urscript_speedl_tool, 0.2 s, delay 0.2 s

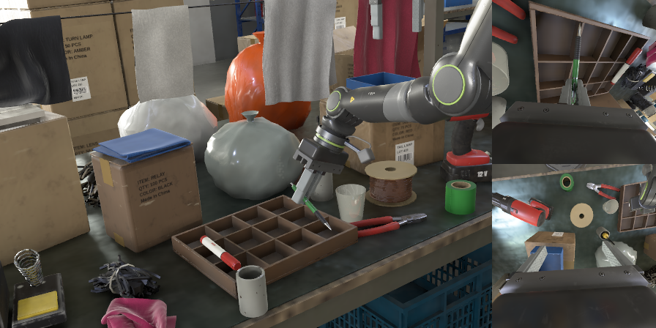R 326 147 1224, 0 100 0, -86 0 -52, 110. L 74 444 1020, -49 87 -5, -65 -41 -64, 8. Camera 1294, -3 33 94, 100 9 0

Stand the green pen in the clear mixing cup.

speedl(in_tool([0.000, 0.000, 0.000, 0.00, 0.00, 0.00]), a=5) # right
rq_move(0) # right
speedl(in_tool([-0.104, 0.037, -0.216, 0.31, -0.66, -0.24]), a=5) # left
rq_move(255) # left
